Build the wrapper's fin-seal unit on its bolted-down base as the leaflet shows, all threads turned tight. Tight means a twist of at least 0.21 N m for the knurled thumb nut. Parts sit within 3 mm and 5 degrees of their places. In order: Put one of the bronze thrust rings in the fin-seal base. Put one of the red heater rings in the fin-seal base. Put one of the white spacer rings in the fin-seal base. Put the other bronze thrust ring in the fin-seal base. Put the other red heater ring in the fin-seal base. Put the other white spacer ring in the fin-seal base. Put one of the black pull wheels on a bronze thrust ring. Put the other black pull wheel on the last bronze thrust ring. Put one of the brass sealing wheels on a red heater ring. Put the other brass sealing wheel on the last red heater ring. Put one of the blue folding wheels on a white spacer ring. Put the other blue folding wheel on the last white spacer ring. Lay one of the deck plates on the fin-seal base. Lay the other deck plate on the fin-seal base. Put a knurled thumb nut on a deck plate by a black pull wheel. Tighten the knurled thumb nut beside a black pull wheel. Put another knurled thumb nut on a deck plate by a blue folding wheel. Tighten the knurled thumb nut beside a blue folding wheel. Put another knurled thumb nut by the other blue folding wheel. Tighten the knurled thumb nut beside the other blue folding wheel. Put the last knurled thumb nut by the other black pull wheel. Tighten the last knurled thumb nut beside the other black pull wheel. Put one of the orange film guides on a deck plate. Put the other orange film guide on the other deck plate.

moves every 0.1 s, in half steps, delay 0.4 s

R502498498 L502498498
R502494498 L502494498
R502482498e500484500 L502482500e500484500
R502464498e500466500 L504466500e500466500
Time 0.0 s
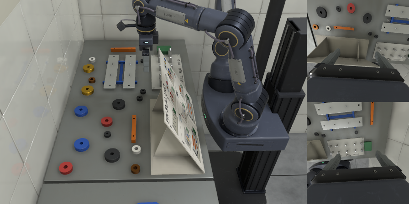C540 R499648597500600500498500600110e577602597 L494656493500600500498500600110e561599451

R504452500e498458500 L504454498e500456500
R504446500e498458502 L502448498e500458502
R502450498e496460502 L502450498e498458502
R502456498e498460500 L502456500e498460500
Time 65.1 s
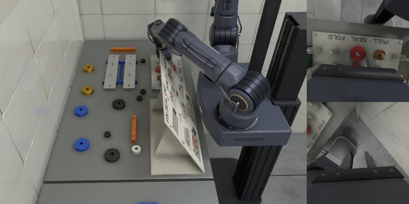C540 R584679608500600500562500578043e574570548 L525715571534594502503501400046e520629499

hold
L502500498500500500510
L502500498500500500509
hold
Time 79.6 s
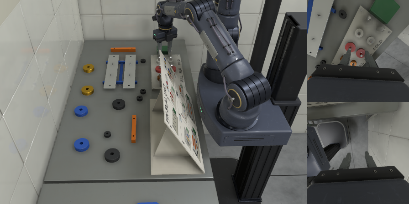C540 R584679608500600500498500600043e579570548 L514697575500600500586500551043e543612509

L436516409500460500500
L436514409500460500500
L438514411500462500500
L436514411500462502500
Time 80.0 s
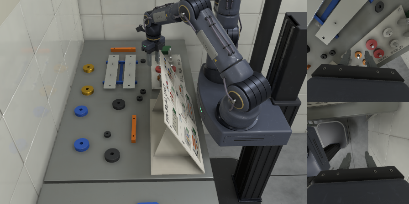C540 R584679608500600500498500600043e579570548 L502700559500600500571500570043e537604499

L436514411500462502500
L438514411500464500500
L436514411500462500500
L442514417500464500500
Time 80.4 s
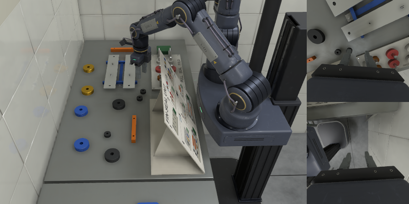C540 R584679608500600500498500600043e579570549 L486704537500600500544500590043e531602490

L451512427500470500500
L459508441498476500500
L469506455498480500500
L477506466500486502500
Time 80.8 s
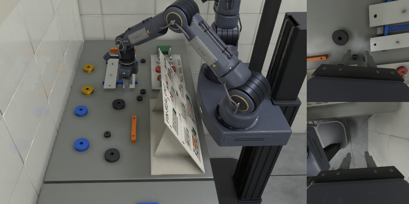C540 R584679608500600500498500600043e579570549 L474707520500600500520500598043e524602481

L490502482500494502500
L498498492500498500500
hold
hold
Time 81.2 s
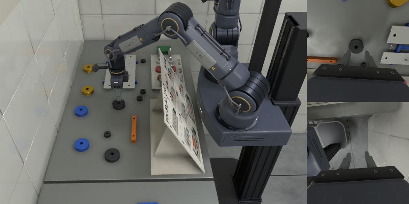C540 R584679608500600500498500600043e579570549 L464709506500600500499500600043e520605476

L502498500500500500528
hold
hold
hold
hold
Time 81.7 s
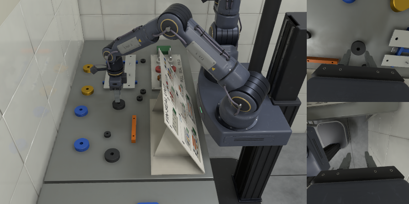C540 R584679608500600500498500600043e579570549 L462710505500600500497500600043e519605475

hold
L502506498
L502520500
L504534500
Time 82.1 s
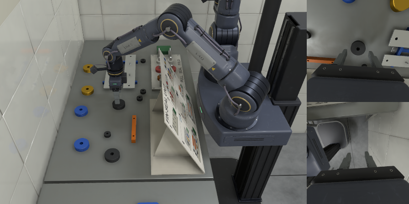C540 R584679608500600500498500600043e579570549 L463710505500600500497500600071e519605475

L502540500
L502536500
L502526498
L502518498
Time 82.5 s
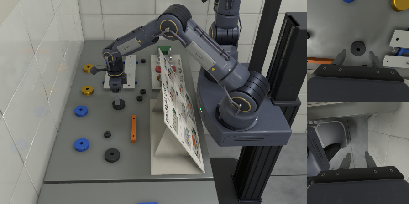C540 R584679608500600500498500600043e579570549 L463712505500600500497500600071e518606476

hold
hold
hold
hold
